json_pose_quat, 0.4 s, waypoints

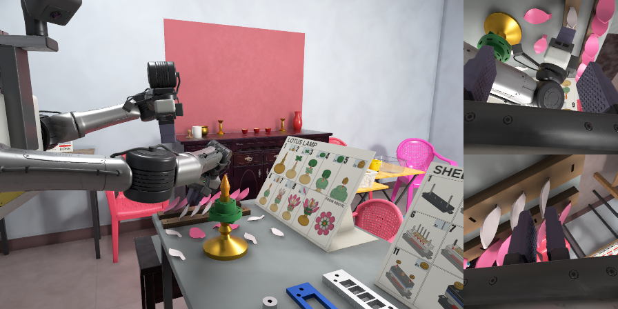R 512 149 868, -43 26 -87, -90 -19 39, 14. L 443 75 1081, 7 -3 -100, 0 100 -3, 94. Base. Camera 459 -783 1178, 19 97 -17, 98 -19 0
{"right": {"position": [0.512, 0.149, 0.868], "rotation": [0.044, 0.728, -0.635, -0.254], "gripper": 0.014}, "left": {"position": [0.443, 0.075, 1.081], "rotation": [0.033, 0.000, 0.999, -0.015], "gripper": 0.094}, "base": [0.000, 0.000, 0.000]}

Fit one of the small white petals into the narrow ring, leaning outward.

{"right": {"position": [0.498, 0.157, 0.842], "rotation": [0.046, 0.731, -0.632, -0.254]}, "left": {"rotation": [0.032, 0.000, 0.999, -0.015]}}
